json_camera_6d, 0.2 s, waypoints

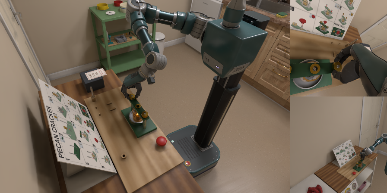R -63 -3 878, -2 72 69, -100 -4 1, 22, tips 14 28 124, 24 64 125, 6 66 125, -10 40 59, -21 40 54. Base. Camera 746, 2 -71 -70
{"arm": {"position": [-0.063, -0.003, 0.878], "rotation": [-0.037, 0.688, -0.725, -0.999, -0.043, 0.011], "gripper": 0.022, "thumb": [0.014, 0.028, 0.124], "index": [0.024, 0.064, 0.125], "middle": [0.006, 0.066, 0.125], "ring": [-0.010, 0.040, 0.059], "little": [-0.021, 0.040, 0.054]}, "base": [0.000, 0.000, 0.000]}

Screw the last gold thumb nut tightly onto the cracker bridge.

{"arm": {"position": [-0.063, -0.004, 0.878], "rotation": [-0.487, 0.598, -0.637, -0.873, -0.348, 0.341], "gripper": 0.008, "thumb": [0.017, 0.039, 0.121], "index": [0.023, 0.059, 0.124], "middle": [0.006, 0.062, 0.123], "ring": [-0.010, 0.041, 0.058], "little": [-0.021, 0.040, 0.052]}, "base": [0.000, 0.000, 0.001]}
